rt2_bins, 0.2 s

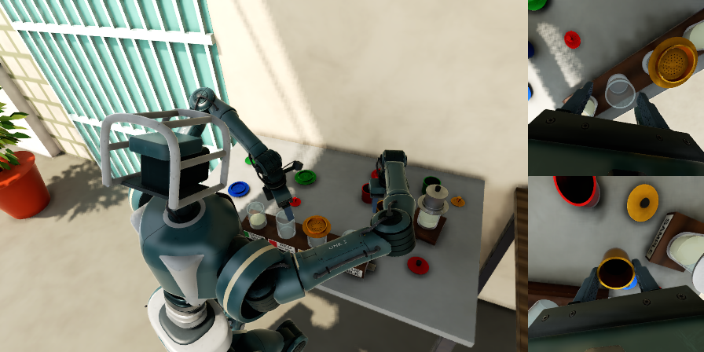R 579 -231 96, 0 -1 -100, 65 -76 1, 57. L 336 -12 155, 15 -6 -99, -44 -90 -1, 79. Base. Camera -143 -558 964, 45 59 -67, 72 -69 -13

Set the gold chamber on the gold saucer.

0 106 138 150 129 127 124 137 156 144 130 129 133 122 73 128 128 128
